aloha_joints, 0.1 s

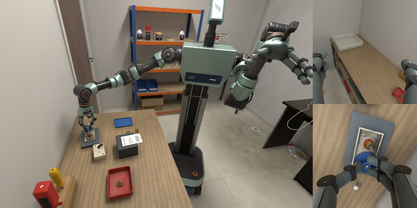R joints 21 57 60 52 -91 15, 449 -667 94, 4 -2 -100, 77 -64 4, 6, tips 0 -12 145, 12 12 147, -12 11 147. L joints 63 -16 113 -2 -104 90, 635 117 606, 92 -24 -31, -21 -97 12, 126, tips 0 75 145, 12 -74 147, -12 -74 147. Torso joints 752. Base. Camera 1101 -140 724, -84 -14 -52, -19 98 5
[1.103, -0.277, 1.964, -0.031, -1.818, 1.568, 1.00, 0.000, 0.075, 0.145, 0.012, -0.074, 0.147, -0.012, -0.074, 0.147, 0.367, 1.000, 1.049, 0.906, -1.584, 0.261, 0.05, 0.000, -0.012, 0.145, 0.012, 0.012, 0.147, -0.012, 0.011, 0.147, 0.752, 0.000, 0.000, 0.000]

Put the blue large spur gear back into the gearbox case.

[1.103, -0.278, 1.965, -0.032, -1.819, 1.567, 1.00, 0.000, 0.075, 0.145, 0.012, -0.074, 0.147, -0.012, -0.074, 0.147, 0.365, 0.970, 1.010, 0.880, -1.547, 0.240, 0.00, 0.000, -0.008, 0.143, 0.012, 0.008, 0.146, -0.012, 0.007, 0.145, 0.752, 0.000, 0.000, 0.000]
